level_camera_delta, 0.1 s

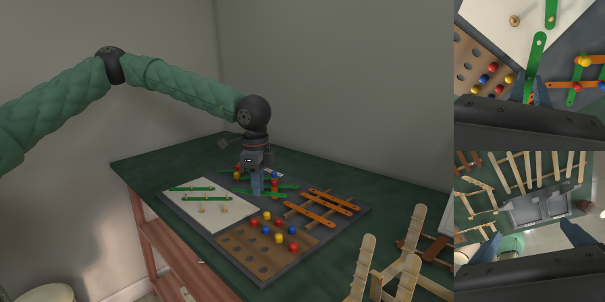R 345 167 148, 0 100 0, 55 0 -84, 110. L 53 354 665, 1 100 0, 40 0 92, 17. Base. Camera 422, -3 34 94, 100 9 0

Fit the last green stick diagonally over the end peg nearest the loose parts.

L449503494500487501483 B500500500
